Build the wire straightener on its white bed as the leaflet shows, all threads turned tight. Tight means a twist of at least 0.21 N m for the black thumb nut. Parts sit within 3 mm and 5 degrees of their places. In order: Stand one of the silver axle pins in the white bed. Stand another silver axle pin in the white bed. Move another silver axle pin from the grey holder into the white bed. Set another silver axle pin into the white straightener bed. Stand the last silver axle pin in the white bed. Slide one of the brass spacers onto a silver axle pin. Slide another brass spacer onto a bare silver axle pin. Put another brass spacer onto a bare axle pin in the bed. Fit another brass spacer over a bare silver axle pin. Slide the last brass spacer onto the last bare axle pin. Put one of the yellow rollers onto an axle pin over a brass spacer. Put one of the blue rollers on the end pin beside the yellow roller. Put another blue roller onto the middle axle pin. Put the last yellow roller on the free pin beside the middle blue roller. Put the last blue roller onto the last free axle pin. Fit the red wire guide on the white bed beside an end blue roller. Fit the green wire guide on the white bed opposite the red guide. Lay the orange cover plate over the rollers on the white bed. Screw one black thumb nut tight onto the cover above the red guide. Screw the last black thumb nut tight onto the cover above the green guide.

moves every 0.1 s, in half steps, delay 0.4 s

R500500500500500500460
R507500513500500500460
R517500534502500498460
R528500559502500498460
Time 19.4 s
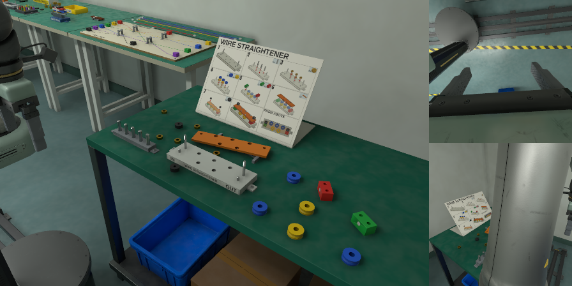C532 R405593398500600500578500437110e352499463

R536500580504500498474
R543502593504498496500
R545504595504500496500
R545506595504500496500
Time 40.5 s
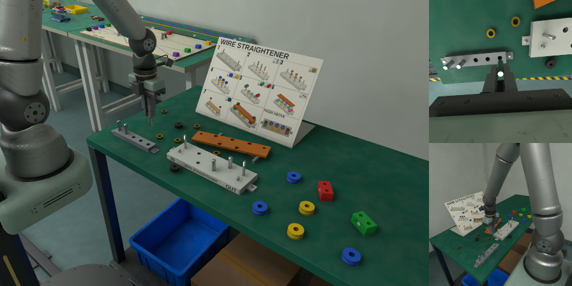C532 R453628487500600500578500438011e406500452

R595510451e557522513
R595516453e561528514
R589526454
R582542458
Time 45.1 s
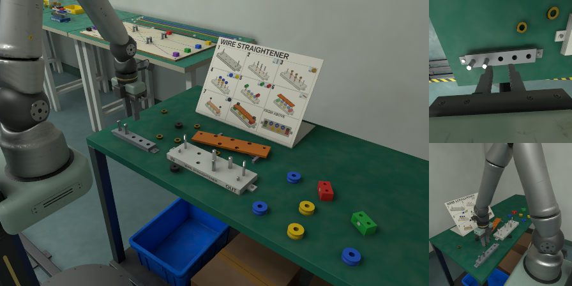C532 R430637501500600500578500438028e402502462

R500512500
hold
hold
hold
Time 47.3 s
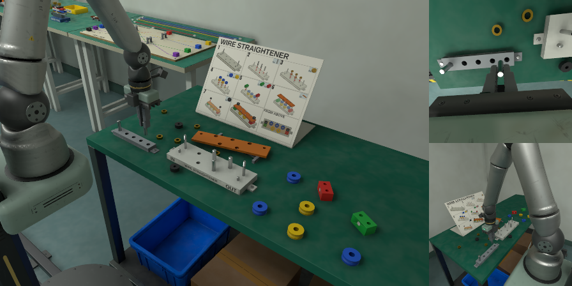C532 R448638488500600500578501438011e408502459

R586500442
R584502444
R582504444
R567510454
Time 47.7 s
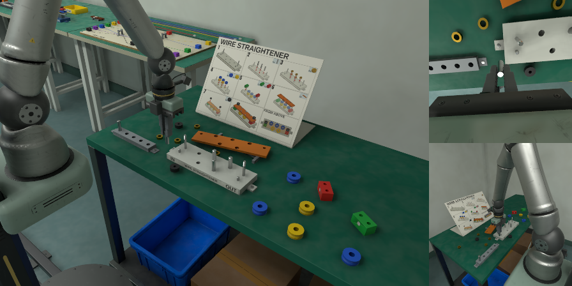C532 R469638473500600500578500438011e420505456

R543520470
R521518486
R506510497
R500502500
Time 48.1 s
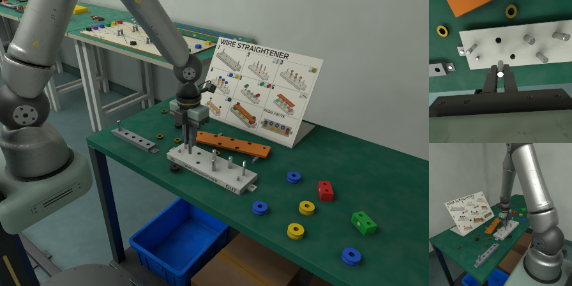C532 R487639461499600500578501438011e431509453

hold
hold
R500504500
R500510500
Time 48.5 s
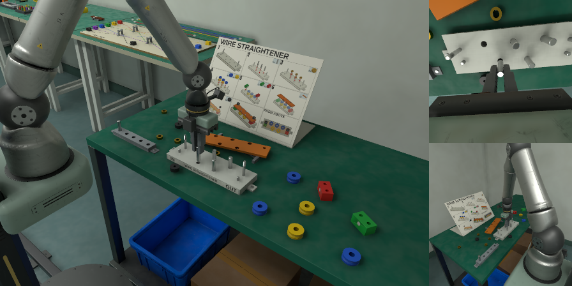C532 R489642459500600500578500438011e435511453

R500516500
R500518500
R500518500
R500518500
hold
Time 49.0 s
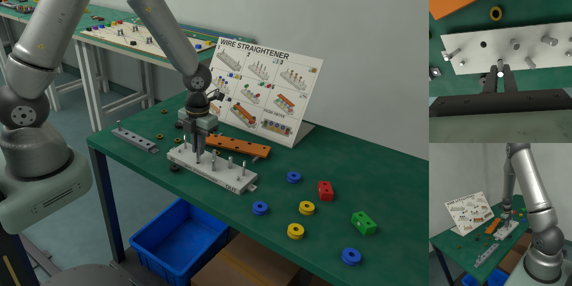C532 R489643459500600500578500438011e435512453

hold
R500502500
hold
R500502500500500500517
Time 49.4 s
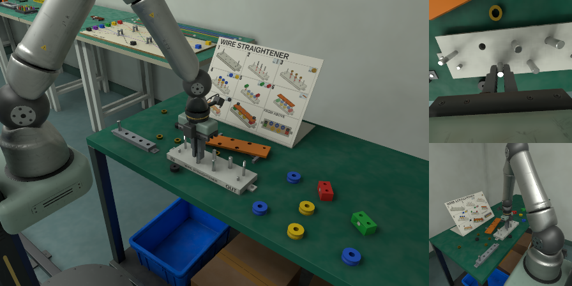C532 R489647460500600500578500438011e438514454

hold
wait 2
R500496500
R500478500
R498460502
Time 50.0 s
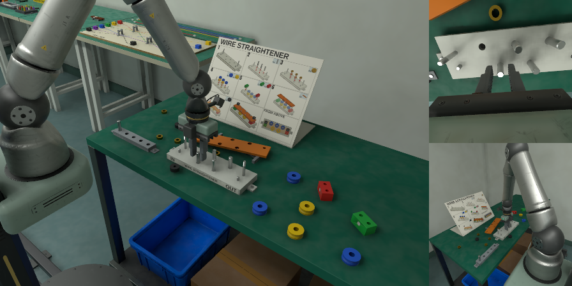C532 R489647460500600500578500438028e439514454

R485460511
R468470523
R446482537
R429492549
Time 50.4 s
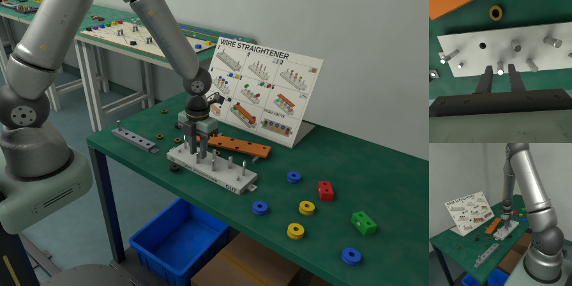C532 R489644459500600500578500438028e437513454

R420496557
R418498556
R418498556
R418500558
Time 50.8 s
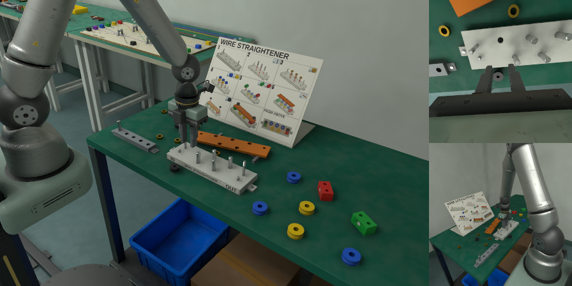C532 R480638466500600500578500438028e428508454

R416500558
R418500558
R418500556
R418500556
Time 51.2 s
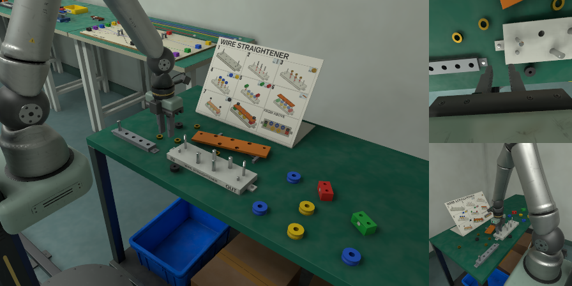C532 R462638479500600500578500438028e418504456

R418500556
R418500558
R420502557
R425508553
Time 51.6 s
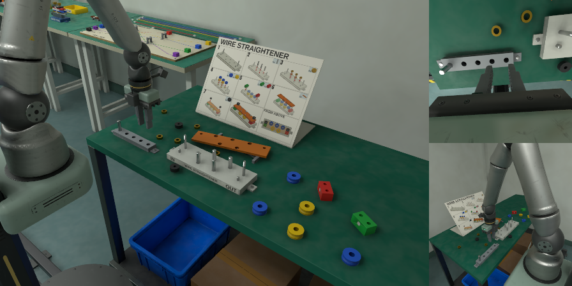C532 R443638492500600500578500438028e408502459

R444526539e480514540
R468544523
R487544509
R498532502
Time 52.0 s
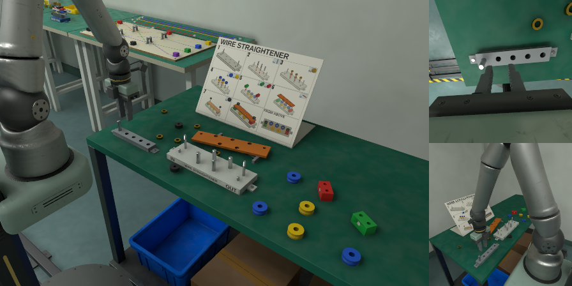C532 R425638504500600500578500438028e401502463

R500516500
hold
hold
R500500500500500500472
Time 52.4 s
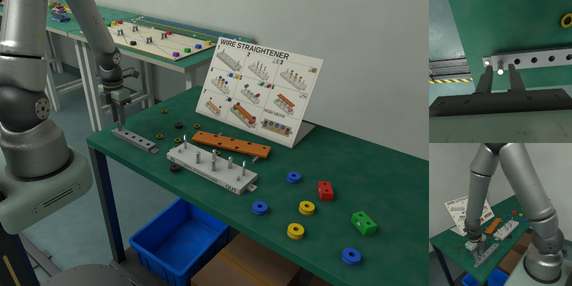C532 R419647509500600500578500438028e400507474

hold
hold
hold
R500496498
R500478498
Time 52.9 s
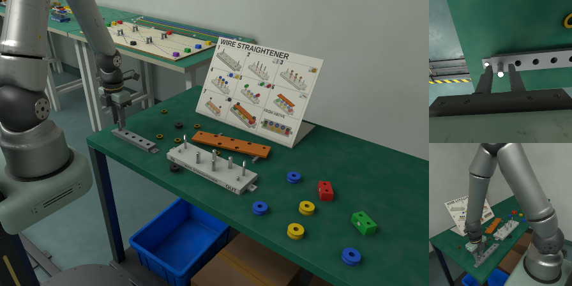C532 R419648509500600500578500438017e400507475

R504456498
R521436490
R540426480
R561436468
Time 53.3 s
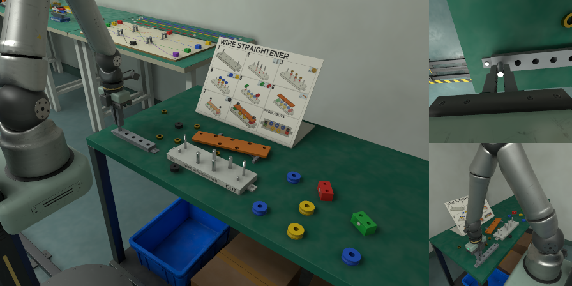C532 R419647508500600500578500438011e400507474

R578454461
R587470456
R589478454
R589484454
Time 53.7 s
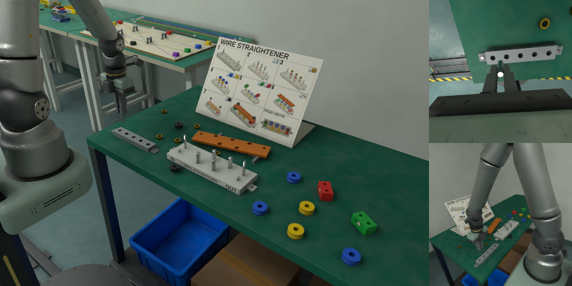C532 R425633505500600500578500438011e398501461

R591490454
R591494454
R591496452
R591498452
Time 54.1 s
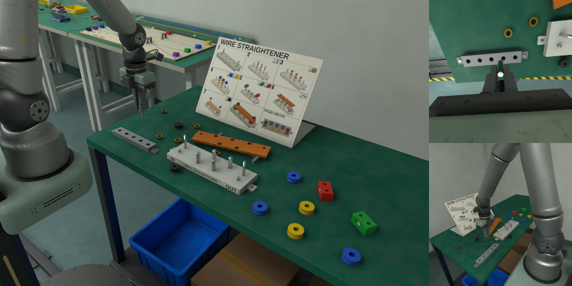C532 R447626494500600500578500438011e402500453

R591502454
R589512454
R585526456
R572548463
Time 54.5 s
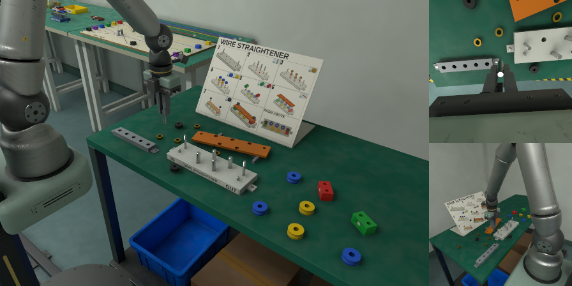C532 R465625485500600500578500438011e408501454

R553566473
R530562485
R511546495
R500524500
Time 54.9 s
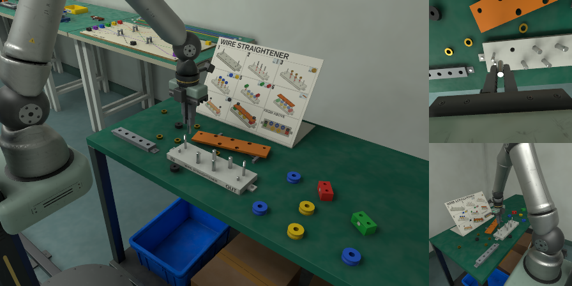C532 R486631474499600500578500438011e425508458

R500508500
hold
hold
R498504500
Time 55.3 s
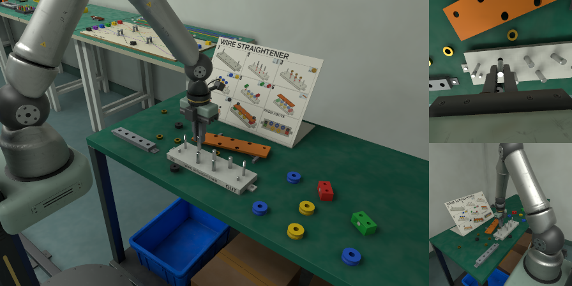C532 R490641472500600500578500438011e433513461

R498510500
R500516500
R500518500
R500518500
R500518500
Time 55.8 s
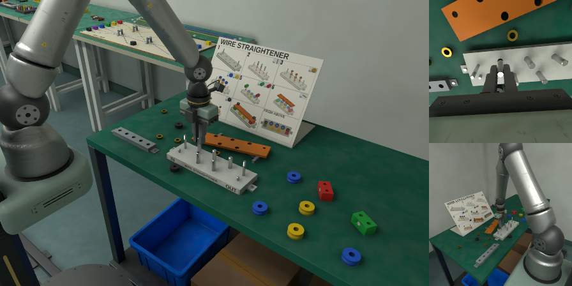C532 R490642472500600500578500438011e434513462

hold
R500502500
hold
hold
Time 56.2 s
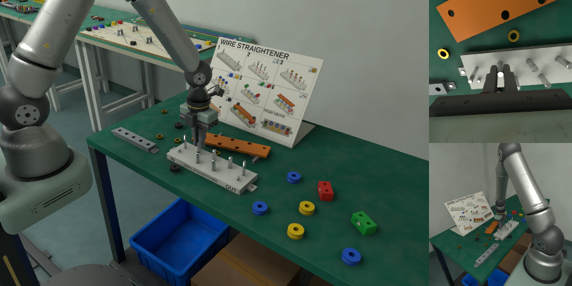C532 R490646472500600500578500438011e436515463

R500502500500500500527
hold
hold
hold
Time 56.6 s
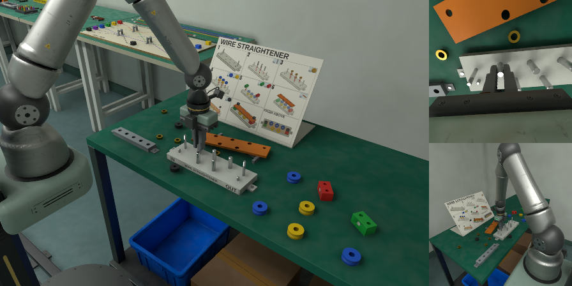C532 R490647472500600500578500438011e436515463

R502488500e491496505
R502466500
R515458507
R543464514
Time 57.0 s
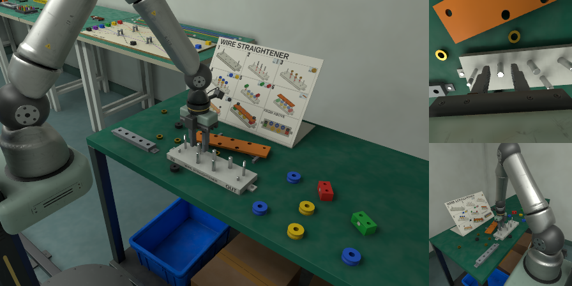C532 R490647472500600500578500438038e437516463

R558488522
R556520521
R541540516
R520546506
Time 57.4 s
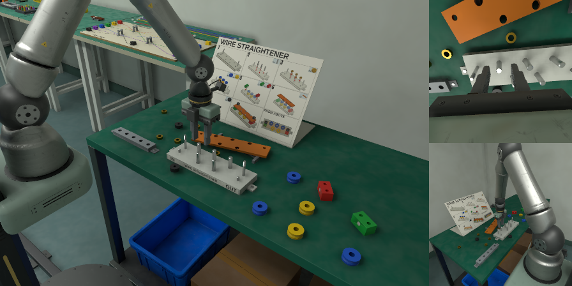C532 R492640473500600500578500438038e433513463

R506534501
hold
hold
R498500500
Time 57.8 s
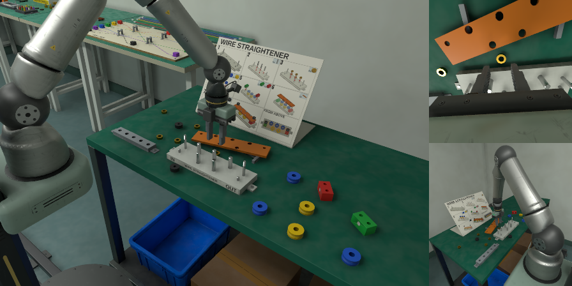C532 R503645477500600500578500438038e441520466

hold
R500510500
R500528500
R502540500
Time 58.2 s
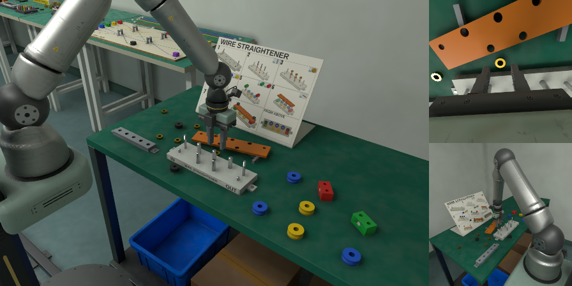C532 R503648477500600500578500438038e443522467

R502536500
R500524500
hold
hold
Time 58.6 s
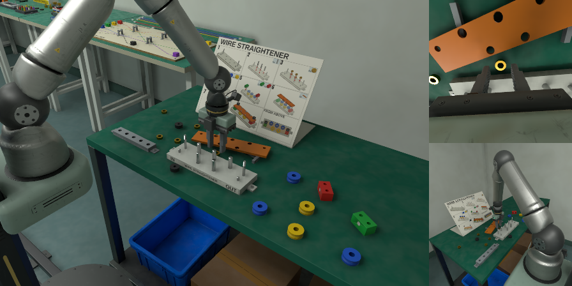C532 R503653477500600500578500438038e446525468

hold
R500500500500500500462
hold
hold
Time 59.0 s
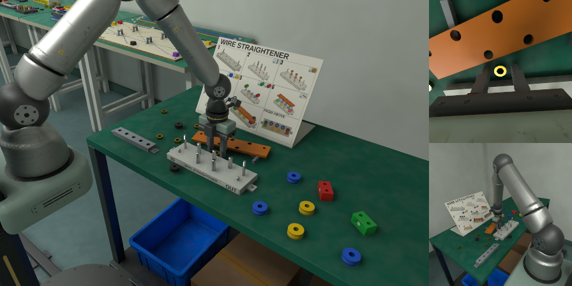C532 R503656477500600500578500438038e448527468

hold
R500488500
R500468498
R503446490
R508426477
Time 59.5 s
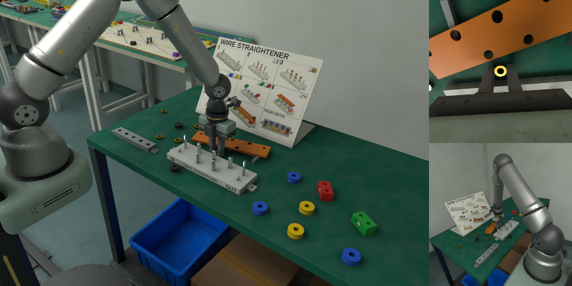C532 R503656477500600500578500438021e448527468

R518424458
R526440436
R534464423
R534486419
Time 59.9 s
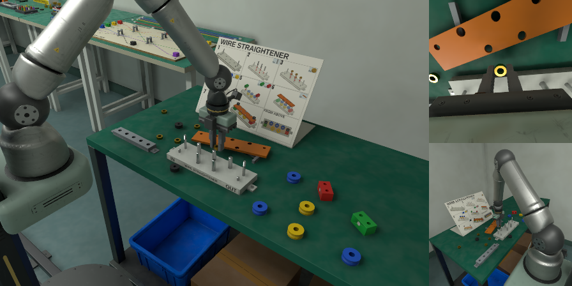C532 R504648476500600500578500438021e445523466

R526506434
R516520461
R507520485
R502512496
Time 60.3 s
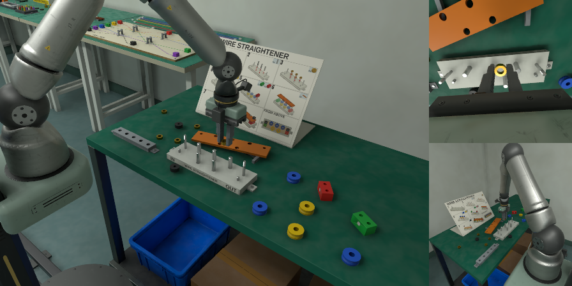C532 R510636461500600500578500438021e442517458

hold
R500500500
hold
R500502500
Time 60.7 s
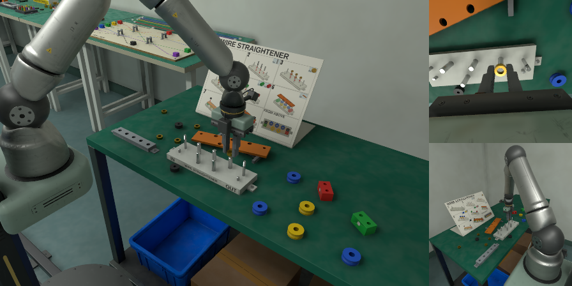C532 R513640453500600500578500438021e447520454

R500506500
R500512502e505508509
R500518502
R500524500
R500528498
R500530500
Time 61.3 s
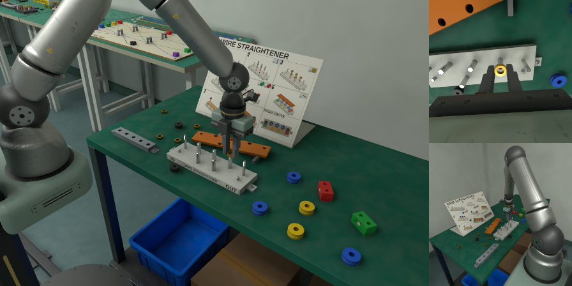C532 R513640453500600500578500438021e447520454

R500530500
R500526500
R500518500
R500512500
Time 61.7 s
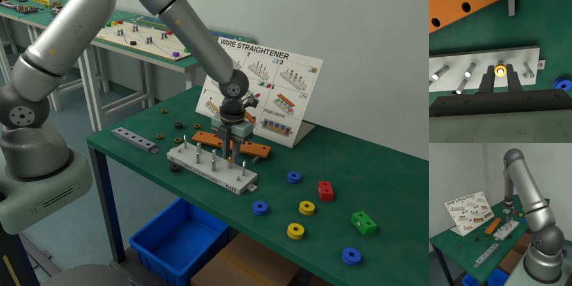C532 R513646453500600500578500438021e450523456

hold
hold
R500502500500500500517
hold
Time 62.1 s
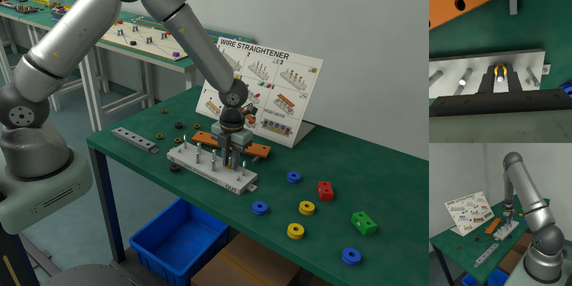C532 R513651453500600500578500438021e452525456

hold
hold
R500486502
R500464502
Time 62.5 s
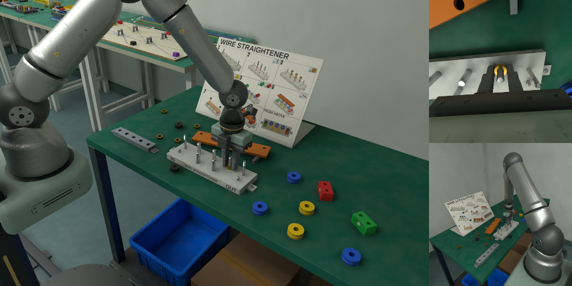C532 R513652453500600500578500438036e453526456

R493442505
R485424515
R469434531
R449464549
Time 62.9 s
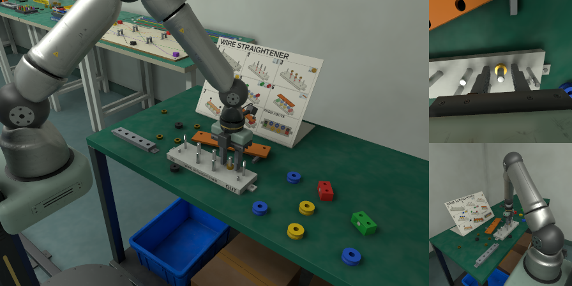C532 R513650454500600500578500438038e452525456

R436490562
R429500570
R427502573
R424504575
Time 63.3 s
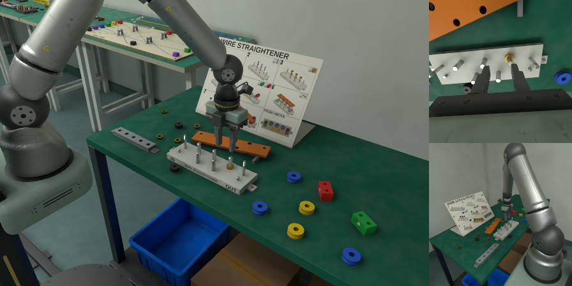C532 R508636459500600500578500438038e442517456

R426508575
R427514573e461494534
R429524570
R431536566
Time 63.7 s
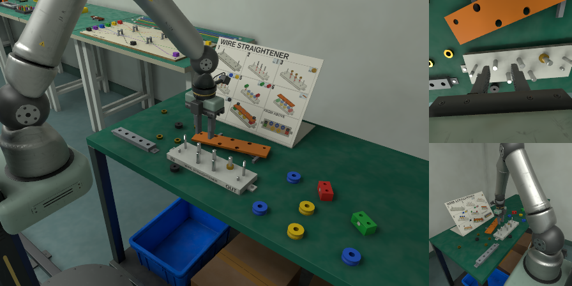C532 R492635474500600500578500438038e432512460

R449544549
R473544528
R491534511
R498516504
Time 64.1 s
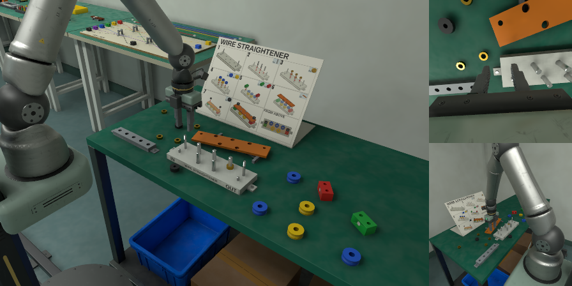C532 R476640490500600500578500438038e423511468

hold
hold
R500520500
R502538502
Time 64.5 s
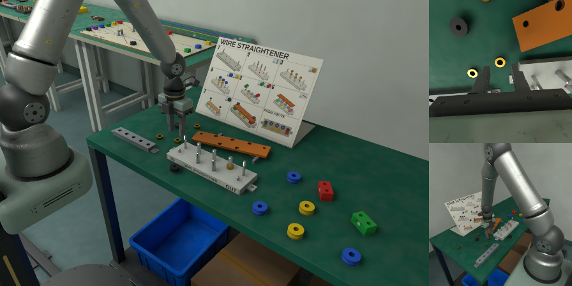C532 R470648496500600500578500438038e424514474

R502540502
R500530500
R500516498
R500504500
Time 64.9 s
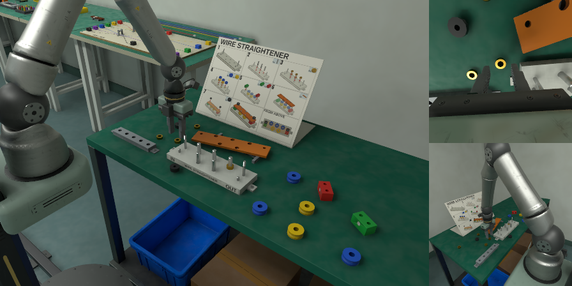C532 R470652496500600500578500438038e427517476

hold
hold
R500500500500500500462
hold
